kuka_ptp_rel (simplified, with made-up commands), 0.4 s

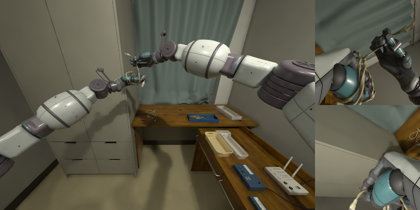R joints 124 25 -89 73 117 -31 95, 880 150 771, -4 100 -4, 90 1 -43, 0, tips 20 53 152, 31 62 154, 6 60 153. L joints 88 46 -54 90 131 -26 44, 830 85 673, -9 -99 11, -100 10 0, 0, tips 21 -45 154, 29 -64 155, 5 -58 153. Torso joints 520. Base. Head 0 23. Camera 179 0 771, 92 0 -39, 0 -100 0

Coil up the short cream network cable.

R: PTP_REL {A1 -0.13, A2 -0.14, A3 0.07, A4 -0.27, A5 0.08, A6 -0.09, A7 -0.20}
R: GRIP(0.3)
L: PTP_REL {A1 -0.08, A2 -0.12, A3 0.08, A4 -0.23, A5 0.07, A6 -0.13, A7 -0.15}
